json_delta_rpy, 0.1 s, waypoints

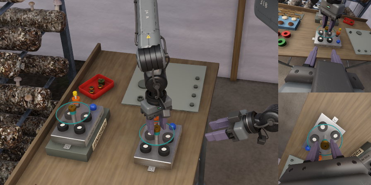R 421 -117 121, 0 0 -100, 98 18 0, 38. L 276 10 162, 66 -56 -50, -64 -77 0, 48. Base. Camera 798 893 1111, -24 -75 -61, -94 33 -5

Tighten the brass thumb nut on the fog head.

{"right": {"position": {"x": -0.3, "y": 0.0, "z": 0.3}, "rotation": {"roll": 0.0, "pitch": 0.0, "yaw": 0.5}, "grip": 0.00}, "left": {"position": {"x": 0.1, "y": 0.1, "z": -0.3}, "rotation": {"roll": -0.2, "pitch": 0.1, "yaw": 0.1}}, "base": {"forward": 0.2, "left": -0.2, "turn_left": 0.0}}
